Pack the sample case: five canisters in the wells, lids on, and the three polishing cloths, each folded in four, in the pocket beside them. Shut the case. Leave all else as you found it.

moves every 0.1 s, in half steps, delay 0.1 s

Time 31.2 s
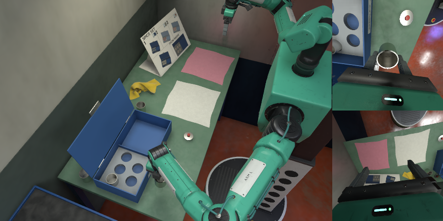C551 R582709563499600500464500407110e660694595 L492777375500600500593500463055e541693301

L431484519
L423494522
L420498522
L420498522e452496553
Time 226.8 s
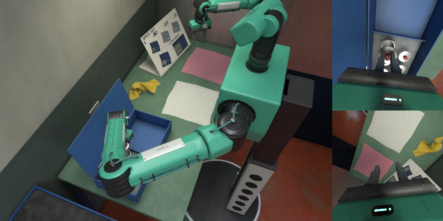C551 R544726558500600500405500468044e633682586 L446778419499600500593501463016e464688335

L502536499e496514514
L502540499e496516514
L503540497
L503538497
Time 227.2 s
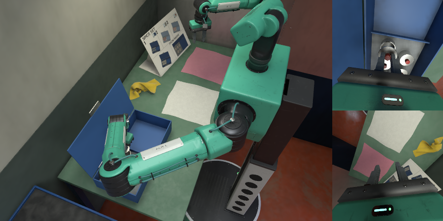C551 R544726558500600500405500468044e633682586 L445786419499600500593501463016e463691338

L502534499
L500524497
L503516497
L502510499
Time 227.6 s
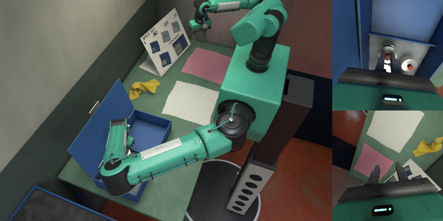C551 R544726558500600500405500468044e633682586 L446794419499600500593501463016e463694340

L500508497
L500508497
L502510499
L502510499
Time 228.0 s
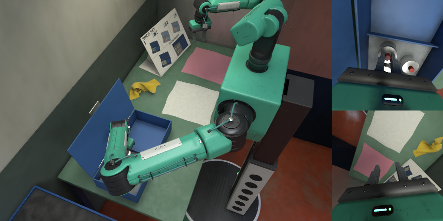C551 R544726558500600500405500468044e633682586 L445796419499600500593501463016e463696340

L502508499
L502508499
L500510497
hold
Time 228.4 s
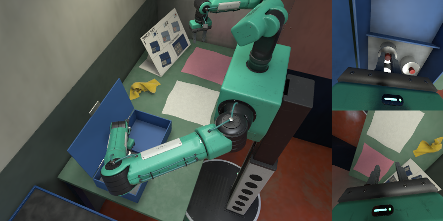C551 R544726558500600500405500468044e633682586 L446797419499600500593501463016e463696341

hold
L502510496502500499520
L502508496
hold
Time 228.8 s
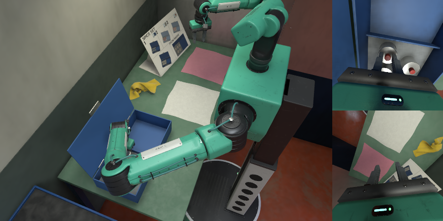C551 R544726558500600500405500468044e633682586 L445798419499600501593501463035e463697340

hold
hold
L502504499
L502502499
hold
L502500499500500500500
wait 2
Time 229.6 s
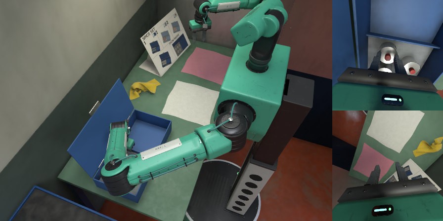C551 R544726558500600500405500468044e633682586 L445798419500600500593500463036e463697340

L503498497
hold
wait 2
L500490497
L500478497
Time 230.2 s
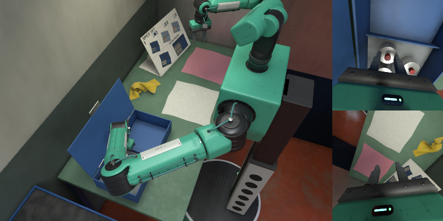C551 R544726558500600500405500468044e633682586 L446798419500600500593500463036e463697340

L502460499
L504446502
L516440510
L529442520
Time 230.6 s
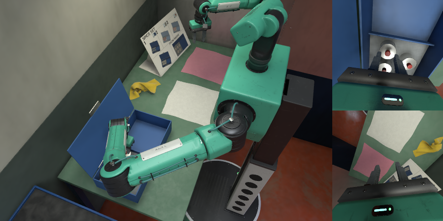C551 R544726558500600500405500468044e633682586 L446792419499600500593501463036e463693338

L544446532e491474518
L554448541e487472531
L559450545e488482533
Re494498502 L559452545e488486536
